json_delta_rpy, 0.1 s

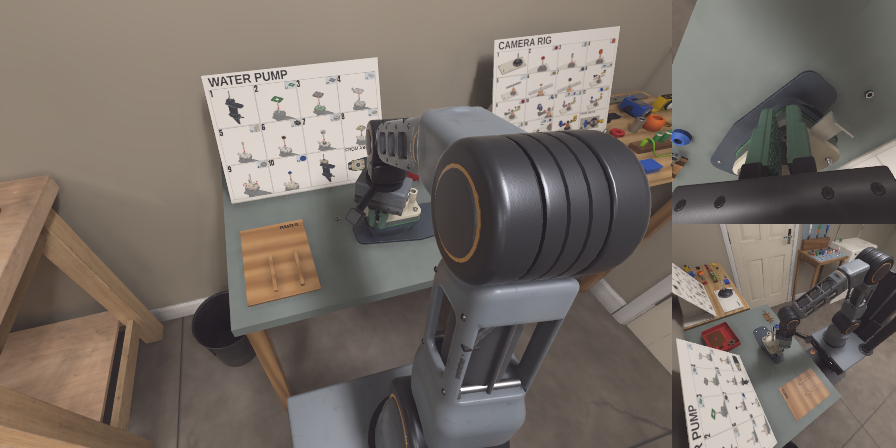R 433 -51 96, 0 0 -100, 62 79 0, 9. Base. Head -14 49. Camera 16 147 590, 64 -16 -75, -25 -97 0

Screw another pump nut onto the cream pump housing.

{"arm": {"position": {"x": 2.9, "y": 1.3, "z": 0.0}, "rotation": {"roll": 0.1, "pitch": 0.1, "yaw": -12.6}, "grip": 0.00}}
